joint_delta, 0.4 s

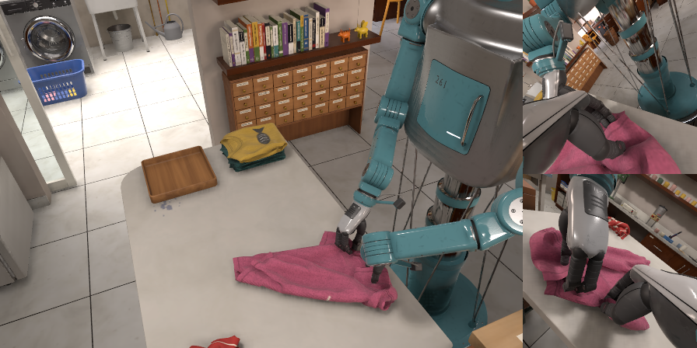R joints 18 -2 -51 76 -12 -55 52, 414 58 15, -2 15 -99, 99 14 0, 0, tips 16 43 122, 17 57 125, 4 52 122. L joints 41 23 -56 59 83 -76 -100, 407 152 18, 1 3 -100, 47 88 3, 37, tips 15 -21 124, 21 -73 126, 4 -73 126. Torso joints 432. Base. Camera 875 715 899, -24 -75 -61, -93 36 -7

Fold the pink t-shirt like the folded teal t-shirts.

R500499500495499502501500t503521490i503482493m501496498 L502496500489501500493487t502489498i500507499m500504499 B500500500
